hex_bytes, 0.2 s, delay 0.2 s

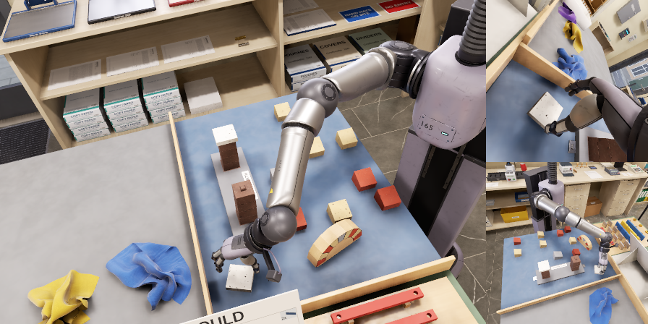R -92 806 422, 0 100 1, -99 0 16, 71, tips 13 -2 104, 20 81 105, 5 81 105, -8 34 55. Base. Camera 868, -7 73 68, 100 10 0

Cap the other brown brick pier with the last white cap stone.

7F580B90B8198108001CF800800800800800800800800800800800800800800800
